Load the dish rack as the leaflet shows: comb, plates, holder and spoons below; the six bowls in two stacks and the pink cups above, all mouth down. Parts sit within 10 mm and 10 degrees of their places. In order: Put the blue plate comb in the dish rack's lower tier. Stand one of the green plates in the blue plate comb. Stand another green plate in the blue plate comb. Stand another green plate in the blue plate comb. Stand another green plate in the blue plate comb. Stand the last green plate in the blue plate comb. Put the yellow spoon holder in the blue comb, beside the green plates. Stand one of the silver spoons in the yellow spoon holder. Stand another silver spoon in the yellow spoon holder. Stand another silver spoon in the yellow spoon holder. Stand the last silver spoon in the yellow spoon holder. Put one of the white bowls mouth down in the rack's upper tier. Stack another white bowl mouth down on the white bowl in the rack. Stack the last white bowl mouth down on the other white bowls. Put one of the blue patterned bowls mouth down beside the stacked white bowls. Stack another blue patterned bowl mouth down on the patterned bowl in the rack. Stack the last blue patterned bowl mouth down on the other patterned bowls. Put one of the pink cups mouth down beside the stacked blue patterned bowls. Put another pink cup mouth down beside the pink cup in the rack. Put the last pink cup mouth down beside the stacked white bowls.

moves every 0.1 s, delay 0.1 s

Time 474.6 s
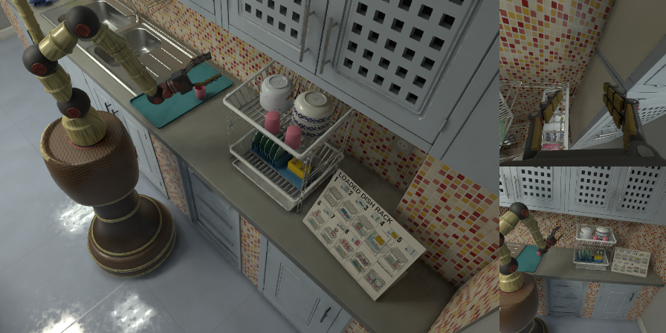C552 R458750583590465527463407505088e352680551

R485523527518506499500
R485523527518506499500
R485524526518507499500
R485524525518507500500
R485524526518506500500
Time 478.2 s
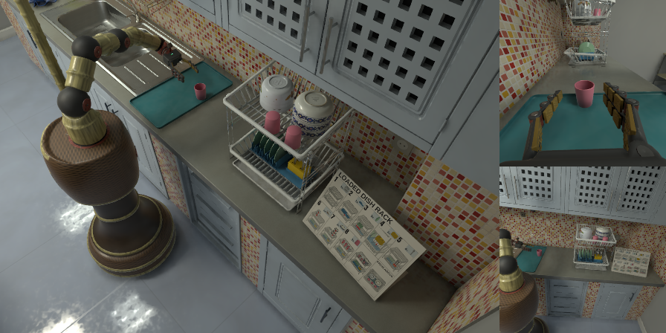C552 R415827667568521430428500430088e343753632

R499497499
hold
R500500497500500500496
R504505493
R508511488
R511516485
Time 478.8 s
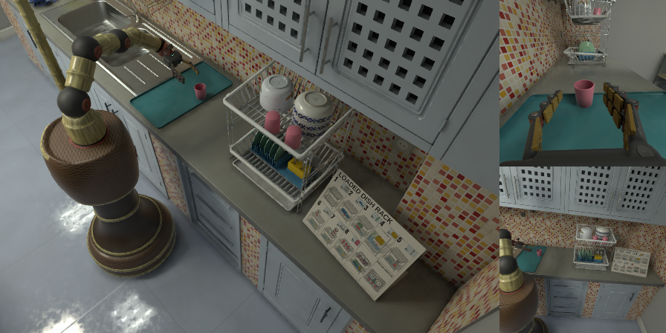C552 R416828666568521430428500430087e344753631

R513519482
R513519481
R513517482500499500500
R513513483
R513510483
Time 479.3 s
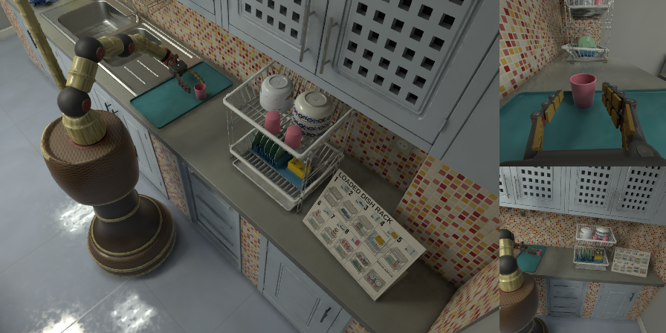C552 R423839657568520430428500430084e348757629

R514507483
R513504485
R510503488
R506502491
hold
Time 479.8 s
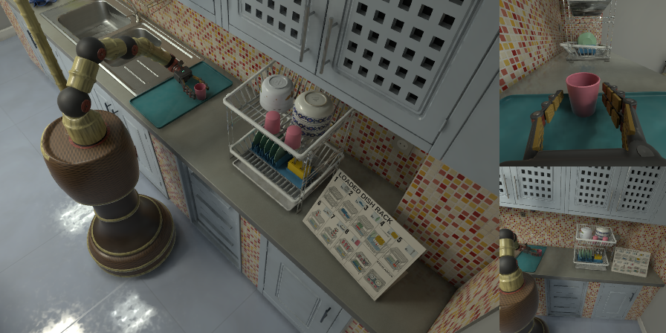C552 R430843650568521430429500430084e352758626

hold
R499497499500500500466
hold
hold
hold
